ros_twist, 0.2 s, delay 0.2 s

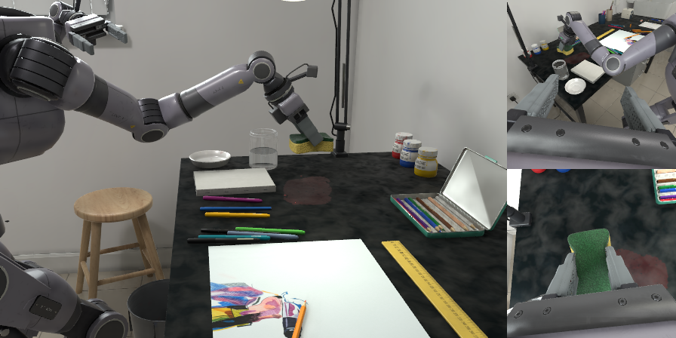R 568 -494 860, 47 -38 -80, -61 -79 1, 43. L 399 50 1062, -1 -94 -33, -97 9 -23, 94. Camera -412 -1098 1158, 74 59 -32, 62 -78 0

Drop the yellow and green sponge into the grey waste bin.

right_twist: {linear: {x: 0.072, y: 0.092, z: 0.112}, angular: {x: -0.06, y: -0.10, z: 0.20}}
right_gripper: {position: 0.041}
left_twist: {linear: {x: 0.000, y: 0.000, z: 0.000}, angular: {x: 0.00, y: 0.00, z: 0.00}}
left_gripper: {position: 0.094}
